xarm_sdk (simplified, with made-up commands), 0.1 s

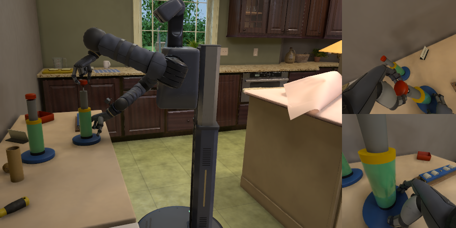R 488 -123 37, 30 50 -81, 89 -45 5, 72, tips 17 3 124, 24 90 125, 8 90 124, -9 40 66, -21 39 59. L 506 -89 324, 0 0 -100, -82 -57 0, 34, tips 15 -22 124, 24 -71 126, 6 -71 125, -10 -43 56, -22 -42 51. Base. Camera 109 1299 546, -4 -96 -27, -100 3 2
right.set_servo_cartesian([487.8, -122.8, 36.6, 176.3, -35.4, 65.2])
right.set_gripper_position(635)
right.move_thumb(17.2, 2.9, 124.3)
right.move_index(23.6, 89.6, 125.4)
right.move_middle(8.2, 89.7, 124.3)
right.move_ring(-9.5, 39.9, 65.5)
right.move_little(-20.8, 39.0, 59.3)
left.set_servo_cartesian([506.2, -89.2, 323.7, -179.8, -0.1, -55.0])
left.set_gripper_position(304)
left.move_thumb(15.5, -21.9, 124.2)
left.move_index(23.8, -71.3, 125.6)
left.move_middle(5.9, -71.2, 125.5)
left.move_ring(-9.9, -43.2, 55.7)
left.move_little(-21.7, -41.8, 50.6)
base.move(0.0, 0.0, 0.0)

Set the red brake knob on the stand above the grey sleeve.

right.set_servo_cartesian([487.5, -121.1, 21.3, 176.6, -34.8, 64.5])
right.set_gripper_position(621)
right.move_thumb(13.2, 4.9, 124.3)
right.move_index(23.5, 89.7, 125.4)
right.move_middle(4.1, 89.8, 126.3)
right.move_little(-21.5, 39.1, 58.9)
left.set_servo_cartesian([510.1, -88.9, 321.4, -180.0, -0.1, -55.0])
left.set_gripper_position(174)
left.move_thumb(17.3, -47.8, 116.6)
left.move_index(21.8, -57.5, 122.4)
left.move_middle(5.8, -57.9, 121.1)
left.move_ring(-10.0, -43.4, 55.5)
left.move_little(-21.3, -41.8, 50.6)
